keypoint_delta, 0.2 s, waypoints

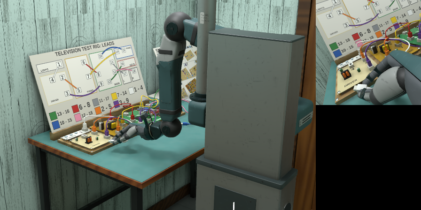R -159 651 1562, -87 47 -15, -18 0 98, 2, tips 14 35 124, 16 59 126, 7 44 64. Base. Camera 698, 0 31 95, 100 0 0

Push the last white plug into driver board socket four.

R500500499499500505500500496t501509498i501491498m500500500 B500500500
